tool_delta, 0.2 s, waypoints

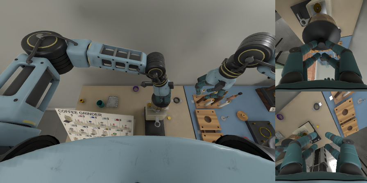R 298 402 214, 0 100 0, 86 0 -50, 20, tips 19 -18 131, 19 18 131, -19 18 131, -19 -18 130. L 137 463 212, 36 93 -10, 26 0 96, 17, tips 19 17 131, 19 -16 131, -19 -10 129, -19 11 129. Base. Head 0 62. Camera 1526, 0 88 47, 100 0 0

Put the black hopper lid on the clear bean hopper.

R500500500500500500501t500500500i500500500m500500500r500501500 L502500504500500500485t500497499i500506498m500500500r500500500 B500500500 E500500
